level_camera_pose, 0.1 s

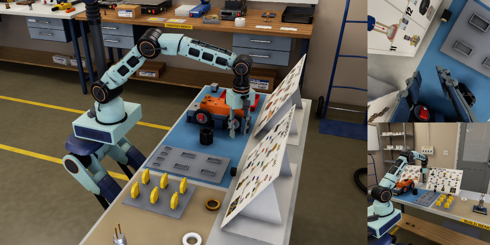R 196 738 1154, -1 100 1, -93 0 -37, 37. Base. Camera 848, -1 51 86, 100 3 0
R549684538499600501407500463037 B500500500

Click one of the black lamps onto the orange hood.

R546688526500600500423500436037
